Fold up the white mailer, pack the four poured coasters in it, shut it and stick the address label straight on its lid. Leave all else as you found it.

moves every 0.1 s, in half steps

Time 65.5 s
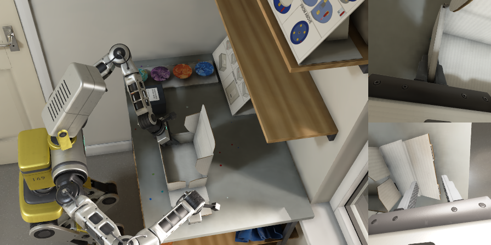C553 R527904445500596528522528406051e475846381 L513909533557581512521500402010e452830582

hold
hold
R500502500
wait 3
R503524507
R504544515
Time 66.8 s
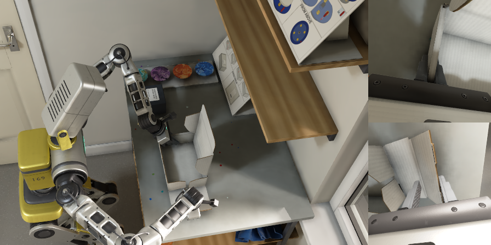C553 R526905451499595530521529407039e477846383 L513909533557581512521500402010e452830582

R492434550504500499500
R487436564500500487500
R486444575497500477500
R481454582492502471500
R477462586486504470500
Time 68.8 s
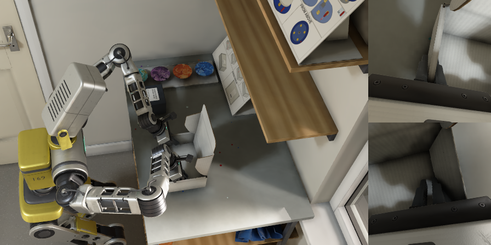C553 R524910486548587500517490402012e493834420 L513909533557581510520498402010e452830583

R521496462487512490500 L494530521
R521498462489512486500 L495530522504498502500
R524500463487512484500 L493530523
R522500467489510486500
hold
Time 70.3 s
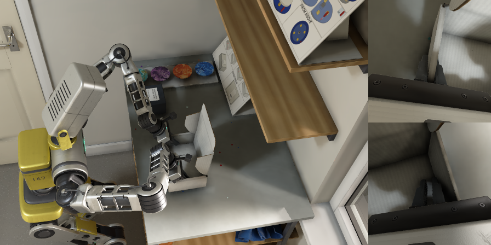C553 R526909483554584491510484402012e493832422 L513909532557581510520498402010e452830583

hold
hold
hold
hold
hold
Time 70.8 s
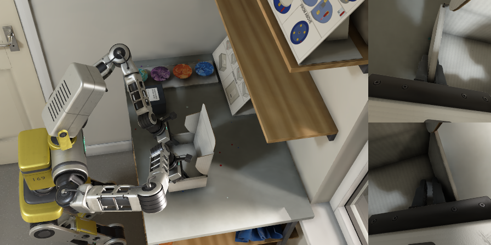C553 R526909482554584491510483402013e493832422 L513909532557581510520498402010e452830583

hold
hold
hold
hold
hold
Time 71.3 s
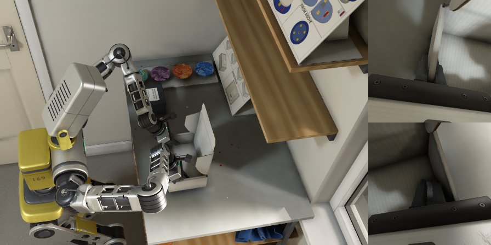C553 R526909482554583491510483402013e493832422 L513909532557581510520498402010e452830583

hold
hold
hold
hold
hold
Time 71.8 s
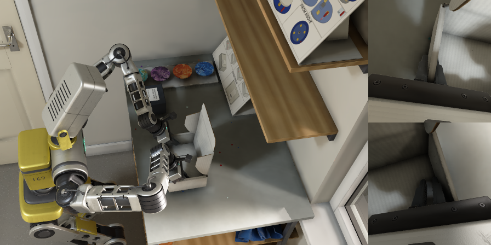C553 R526909482554583491509483402013e493832422 L513909533557581510520498402010e452830583

hold
hold
hold
hold
hold
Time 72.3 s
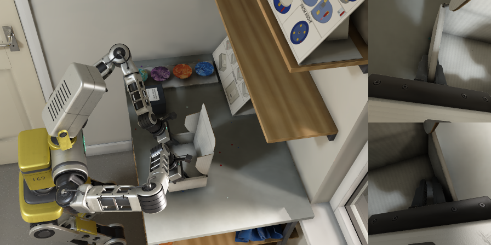C553 R526909482555583491509483402014e493832422 L513909533557581510520498402010e452830583

hold
hold
hold
hold
R507500492505496491500
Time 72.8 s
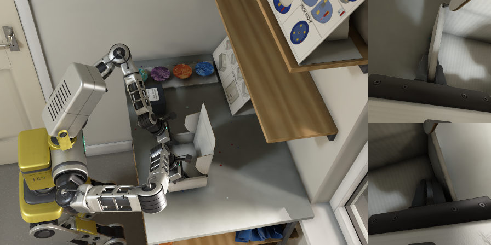C553 R526909482555583491509483402014e493832422 L513909533557581510520498402010e452830583

R507500492513492484500
R508510491509498482500
R511520488498506481500
R513524487491510482500
R514528486489512483500
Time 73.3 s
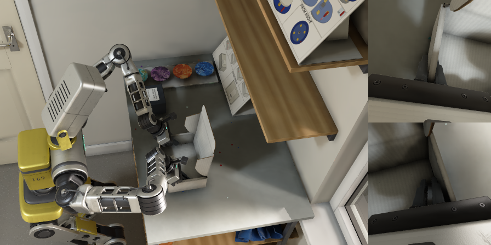C553 R527910481564577494509484402011e493833422 L513910532557581511520499402010e453830582

R514528486493512488500
hold
hold
R507516497502504490500 L499526511
R501510504506502488500 L498524501
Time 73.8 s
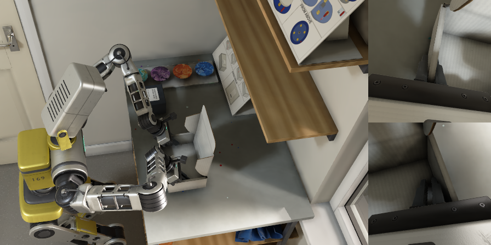C553 R527910481565575491507481402012e493834424 L513910532557582511520499402010e453830582

R486508501 L485522497
R468510495 L467522494
R454512491e502498512 L451522491500500500500e500500500
R450510492 L446520490
R465504498503502495500 L461514493
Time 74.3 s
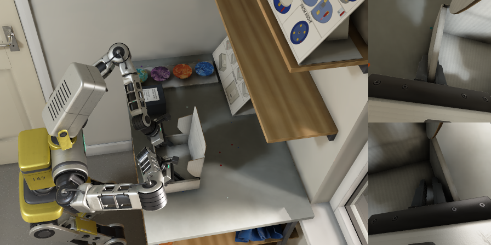C553 R519909480567573491507482402014e493832424 L505910531557582511520500402010e452828583

R485496504506500495500 L482510497
R499494506
R500498503 L496508498
hold
hold
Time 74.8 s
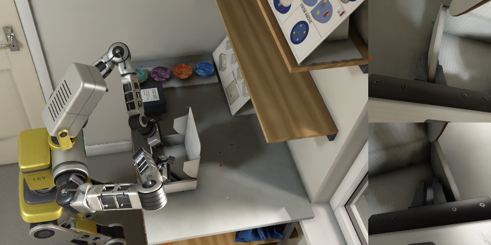C553 R517908481569573493507484401015e493832424 L503910530556582511520500402010e451828583

R493472503505498503500 L497484500498500510517
R481440505508494509500 L496454501495502522500
R466410502513490516500 L488412502491502528500
R454402494516490523500 L473392509488502530500
R451420468529498533500 L456404544494500528500
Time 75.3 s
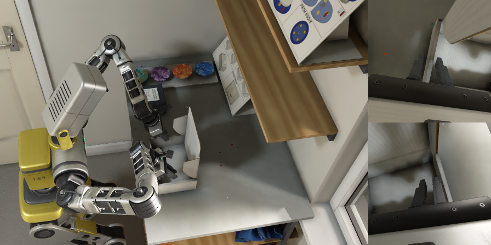C553 R510892481560580503513494401015e486824412 L500894531540591506519498402027e443821587

R455448441541510541500 L447432584499498524540
R461472423545518546500 L445466611501496517540e410514573
R465484418545520546500 L448488624499494511540e404530572
R467488421544522544500 L452504629499492508540e403544568
R469488427542520543500 L455510629501490507515
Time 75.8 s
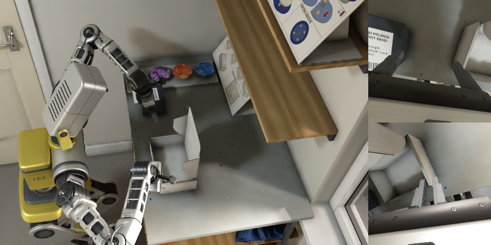C553 R500883462529591531494534406015e466838375 L487884559527596505523498403107e419825605

R478490441535516534500 L456512630501490507500
R483494457524512524500 L455512632501490507500
R491496476511506514500 L455512632501490507500
L455512632501490507500
L455512632501490507500
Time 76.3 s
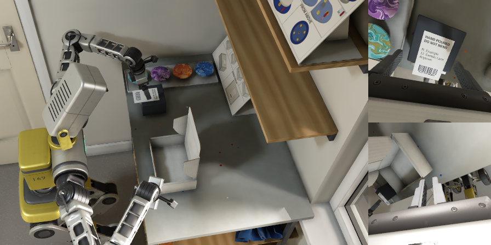C553 R496881453515587546478549415015e454848365 L475887592521598505531499405110e396843614

L455510632501490507500
L456510630501490507500
L457516625501490507500
L465540597499492506500
L475558564501494504500
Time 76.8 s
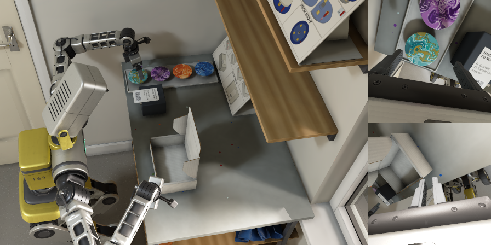C553 R496881453515587546478548415015e454848366 L464891623516599505538498408110e385854614

L488544533
L496516511503498500500
hold
L498500501
hold
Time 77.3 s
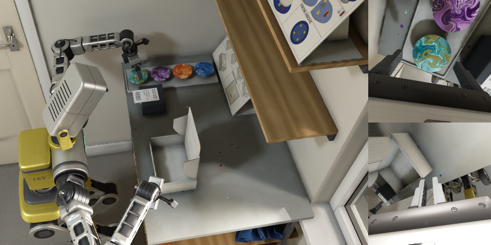C553 R496881453515588546478548415015e454848366 L462897627515599506539500408110e384856614

hold
R499500498
L497498500
hold
hold
R500500500501502502500 L500500500
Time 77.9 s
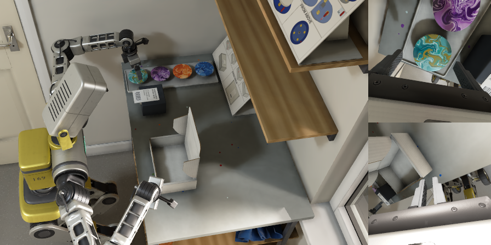C553 R496881452515587546478548415015e454848365 L462897627515599506540500408110e383856614

hold
R500500500500500500500 L502504499
L510526497
L513546494
L510552497
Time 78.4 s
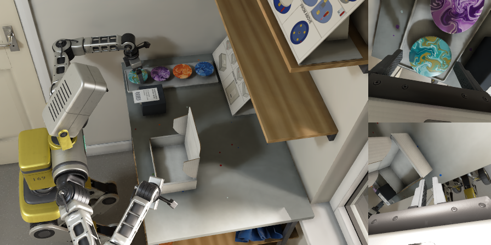C553 R496881452515587546478548415015e454848365 L464903627514599506540500408110e384855614

L506542498
L502524499
hold
hold
L500498500500500500470
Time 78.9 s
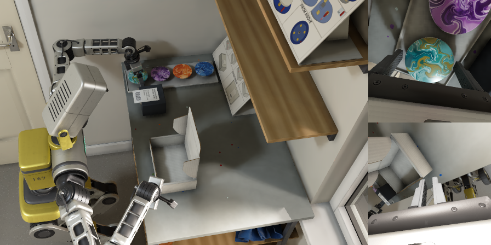C553 R496881452515587546478548415015e454848365 L464907626515599506540500408110e384856614

hold
hold
hold
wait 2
L502462499
L504426489
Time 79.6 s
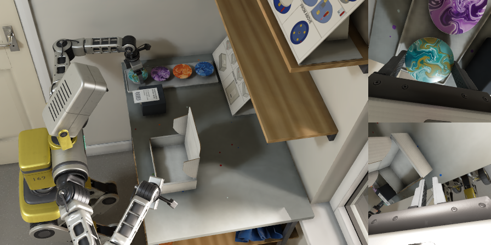C553 R496881453515587546478548415015e454848365 L464902626515599506540500408093e385856614

L514424450
L527446412
L535470387
L534488377
L535494374e556454496
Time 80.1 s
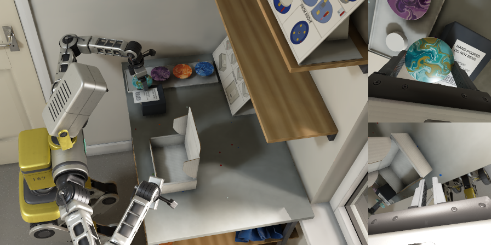C553 R496881453515587546478548415015e454848365 L472892601514599507540501408093e393849615

L535496374e566446490
L536494373e577446484
L536496373e586450477
L536494373e592448467
L536494373e596450456
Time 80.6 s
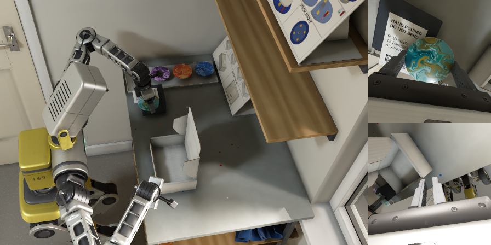C553 R496881453515587546478548415015e454848365 L482890567514599507540501408093e415834610

L536494373e597452445
L538496375e597458435
L539498373e595464423
L539500373e591472416
L540502375e585480408
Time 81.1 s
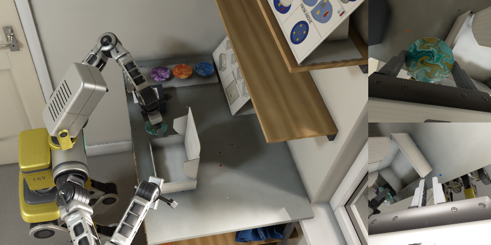C553 R496881452515587546478548415015e454848366 L491890534514599507540501408093e441824591

L542506376e580488402
L554510382e575502399
L565514393e566512398
L576518416
L576518444
